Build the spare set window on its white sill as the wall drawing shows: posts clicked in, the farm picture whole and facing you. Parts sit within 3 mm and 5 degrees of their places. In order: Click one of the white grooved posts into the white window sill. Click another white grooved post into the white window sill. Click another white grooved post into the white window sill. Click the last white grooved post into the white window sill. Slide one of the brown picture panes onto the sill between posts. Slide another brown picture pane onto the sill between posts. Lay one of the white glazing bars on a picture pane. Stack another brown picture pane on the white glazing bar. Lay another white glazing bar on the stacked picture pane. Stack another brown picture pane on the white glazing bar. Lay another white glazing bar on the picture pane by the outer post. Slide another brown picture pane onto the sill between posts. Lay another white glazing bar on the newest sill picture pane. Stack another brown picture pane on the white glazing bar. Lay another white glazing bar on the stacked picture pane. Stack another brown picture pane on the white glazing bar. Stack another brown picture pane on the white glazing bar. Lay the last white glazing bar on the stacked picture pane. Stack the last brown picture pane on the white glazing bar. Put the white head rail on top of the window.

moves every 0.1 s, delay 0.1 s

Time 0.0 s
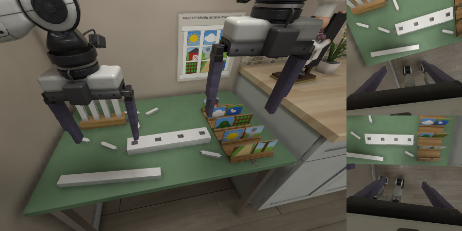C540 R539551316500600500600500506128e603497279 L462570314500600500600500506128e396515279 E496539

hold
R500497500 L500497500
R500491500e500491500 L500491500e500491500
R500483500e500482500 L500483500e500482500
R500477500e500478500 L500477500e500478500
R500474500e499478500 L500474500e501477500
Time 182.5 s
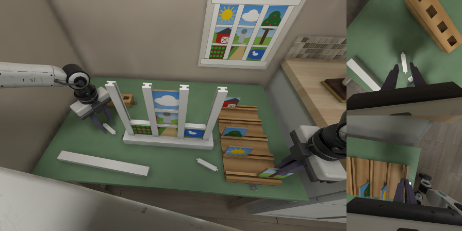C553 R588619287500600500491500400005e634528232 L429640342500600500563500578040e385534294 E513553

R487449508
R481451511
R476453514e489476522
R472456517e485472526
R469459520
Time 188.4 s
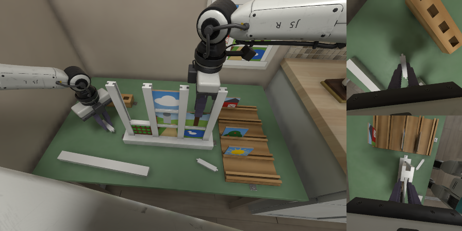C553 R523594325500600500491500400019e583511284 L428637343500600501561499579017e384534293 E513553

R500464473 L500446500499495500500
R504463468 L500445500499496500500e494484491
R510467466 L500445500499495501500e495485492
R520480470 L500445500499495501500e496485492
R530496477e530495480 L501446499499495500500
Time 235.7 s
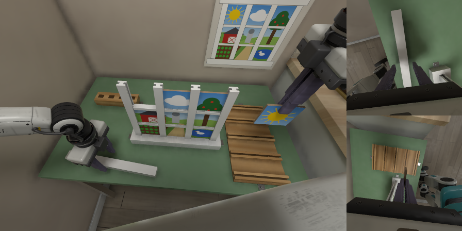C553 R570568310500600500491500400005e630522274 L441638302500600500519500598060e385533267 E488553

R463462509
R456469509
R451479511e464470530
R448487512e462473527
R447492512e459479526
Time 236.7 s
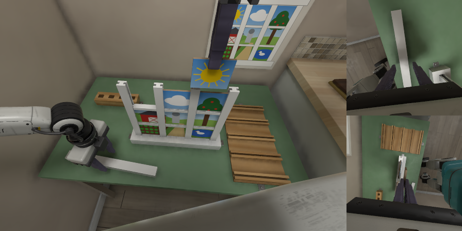C553 R518548322501600499491499400005e585497304 L441637302500600500519500598060e385533267 E488553

R446498513e449494509
R447499513
R448501513
R450503512
R460509510
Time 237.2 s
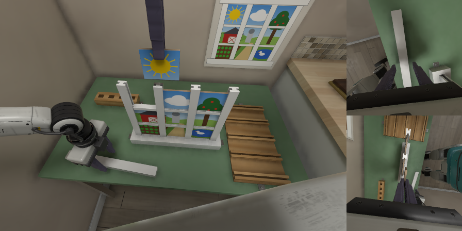C553 R489547329501600499491499400005e555496307 L441637302500600500519500598060e385533267 E488553

R472513508
R486514505
R496511502
R500506501
hold
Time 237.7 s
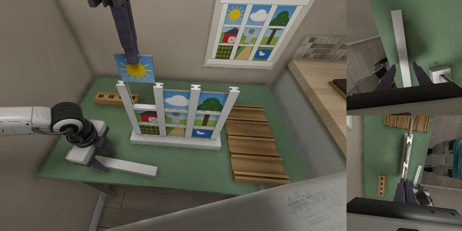C553 R478553332500600500491500400005e548499307 L441637302500600500519500598060e385533267 E488553

hold
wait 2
R500501500
R500503500
R500505500500499500500
R500505500
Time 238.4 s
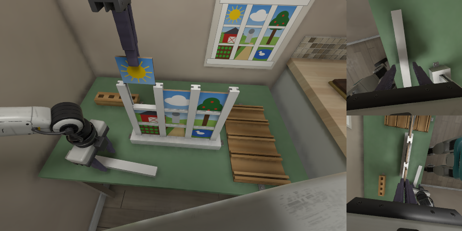C553 R479555332500600500492500400005e549500308 L441637302500600500519500598060e385533267 E488553

R500505500
R500504500
R500502500
hold
hold
R500507500
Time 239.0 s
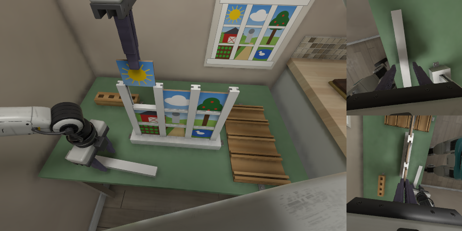C553 R479556332500600500492500400005e549500308 L441637302500600500519500598060e385533267 E488553

R500517500 L500501500
R500530500 L500507500
R500539500 L500515500
R500538500 L499521500
R500531500500500500514 L499523500500500500460
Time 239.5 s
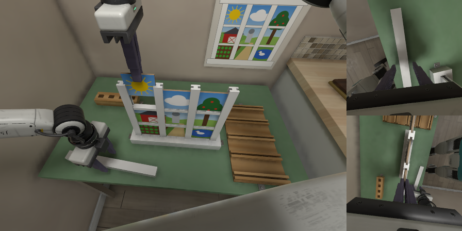C553 R479571332500600500492500400005e551507312 L441642302500600500519500598060e386537268 E488553

R500521500 L500518500500500500460
R500512500 L500511500500500500460
L500505500
R500501500 L500501500500500500460
L500500500500500500466
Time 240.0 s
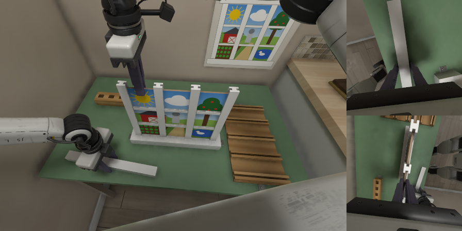C553 R479579332500600500492500400019e551510313 L441649302500600500519500598034e387540269 E488553

hold
hold
hold
hold
R500494500 L501493500e500492501
R501486500e501490497 L502483500
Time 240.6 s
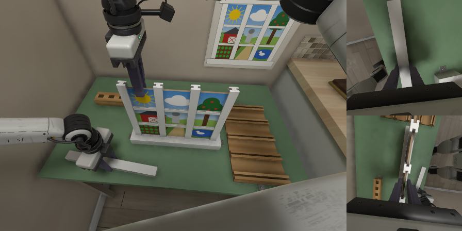C553 R479578332500600500492500400019e551510312 L441649302500600500519500598034e388539269 E488553

R504475501 L505468500
R510468502500500500521 L509456499500499500500
R523470505 L512450499
R537476509 L513448499
R546484512 L513447499499499500500
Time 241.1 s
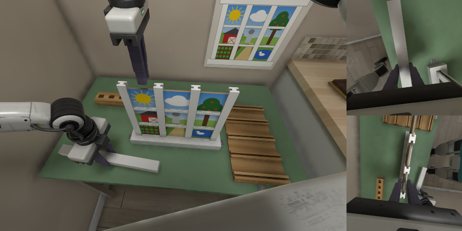C553 R486565334500600500492500400037e560503311 L445628301500600501518499598034e386527267 E488553

R548490512500501500500 L513446499
R549495512 L513446499500499500500e504472497
R550498512 L513447500500498500500e507471498
R550499513 L515448501
R549499513 L518449503499499500500
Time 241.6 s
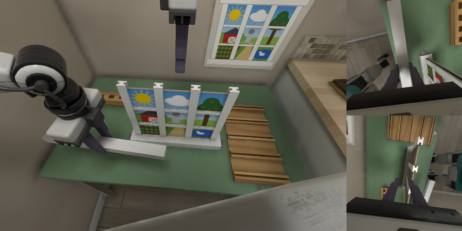C553 R513561340499600500491500400040e583505308 L452598301500600500515500599034e388512266 E488553

R549500512e534504489 L523452507
R550500512e533504488 L528455511500498501500
R550500512e531505487 L533459515
R548500512 L537465519500499500500
R542500511 L540473523500499499500
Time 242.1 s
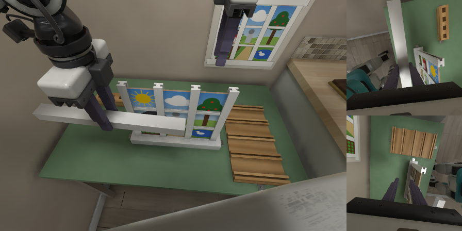C553 R540561347499600500491500400040e600508301 L467573307499600500513500599034e403501273 E488553

R534500509 L543479526
R524500506 L545486528501499500500e548493519
R515500503 L545490529501498500500e551496517
R507500502 L545493529e551501515
L542497527501499499500
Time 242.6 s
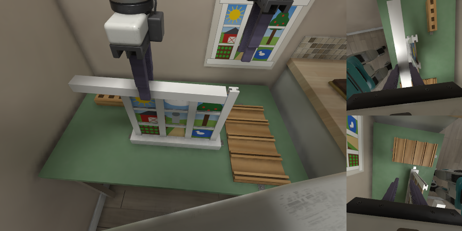C553 R554560350500600500491500400040e606510298 L491564321499600499510501599034e431498283 E488553

L534505522
L523511516502499500500
L511512509
L502510503
L499506501500500499500
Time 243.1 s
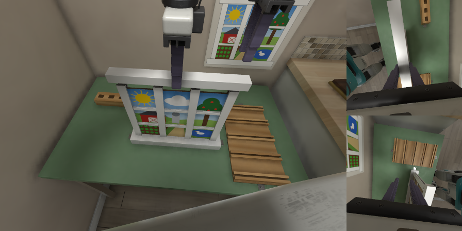C553 R554561350500600500491500400040e606510298 L505568329499600500509500600034e444503286 E488553

hold
L500500500
hold
hold
L499500500
L499501500500499501500
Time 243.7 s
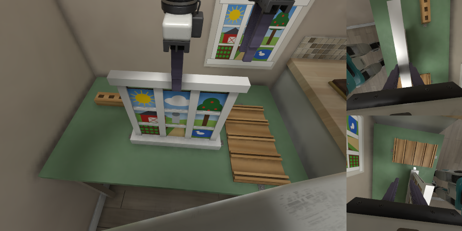C553 R554561350500600500491500400040e606510298 L505569329500600500509500600034e443503287 E488553

L499502500
L500504500500500500500
L500505500
L500505500
L500504500
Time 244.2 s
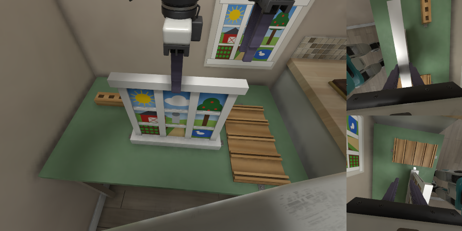C553 R554561350500600500491500400040e606510298 L505571329499600500508500600034e443504287 E488553

L500504500
L500504500
L500504500
L500505500
L500504500
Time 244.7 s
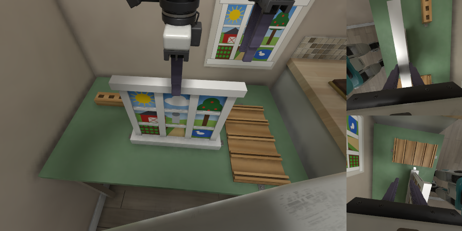C553 R554560350500600500491500400040e606510298 L505573329500600500508500600034e443505287 E488553

hold
L499504500
hold
hold
L500500500500500500500
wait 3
L500500500500500500527
hold
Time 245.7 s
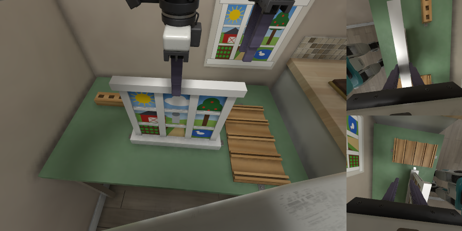C553 R554560350500600500491500400040e606510298 L505573329500600500508500600034e443505287 E488553

hold
hold
hold
hold
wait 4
L500498500
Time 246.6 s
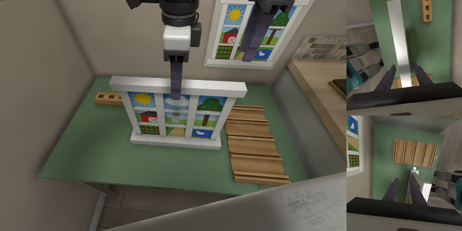C553 R554560350500600500491500400040e606510298 L505573329500600500508500600061e443505287 E488553

L500493500
L499487500
L499482500
L495479498
L484477495
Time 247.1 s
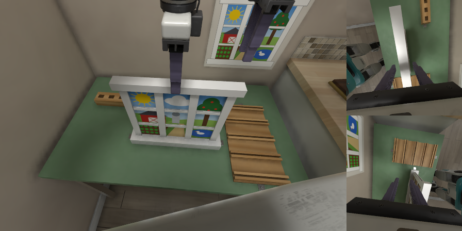C553 R554561350500600500491500400040e606510298 L504566329500600500508500600061e442502286 E488553

L473476492
L463475488
L459475487
L462478488499500501500
L469483490
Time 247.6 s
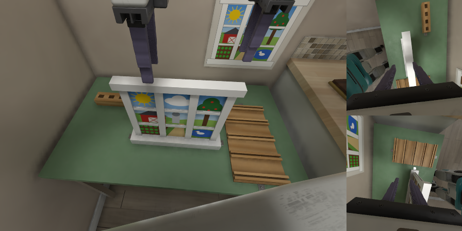C553 R554560350500600500491500400040e606510298 L485553324500600501508499600061e425495280 E488553

L480489494
L489494497
L495498498
hold
hold
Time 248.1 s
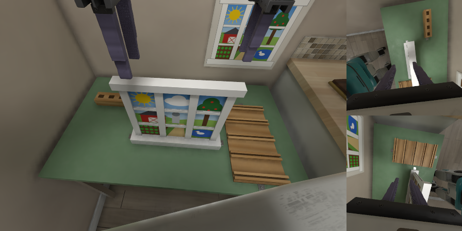C553 R554561350500600500491500400040e606510298 L479549321499600500508500600061e420494278 E488553

hold
hold
hold
hold
hold
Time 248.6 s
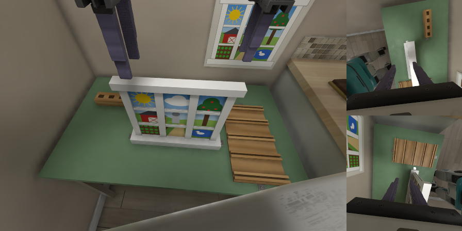C553 R554560350500600500491500400040e606510298 L479549322499600500508500600061e420494278 E488553

hold
hold
hold
hold
hold
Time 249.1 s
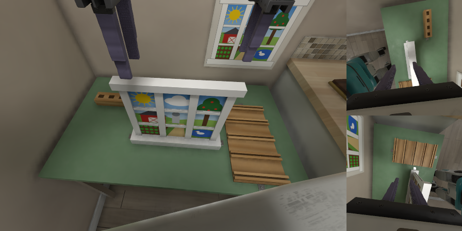C553 R554560350500600500491500400040e606510298 L479549322499600500508500600061e420494278 E488553

done
